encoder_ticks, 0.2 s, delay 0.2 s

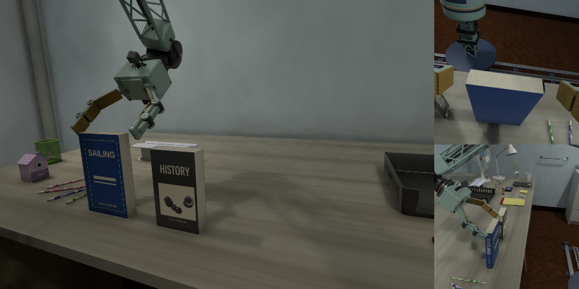R joints -18 70 53 16 108 -164, 751 330 196, -80 0 -60, 0 100 0, 174. Torso joints 161. Camera 292 -181 292, 88 42 -21, 42 -91 -4
1839,2845,2652,2225,3275,183,174,161

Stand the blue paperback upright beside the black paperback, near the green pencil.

1838,2797,2670,2229,3310,193,174,161
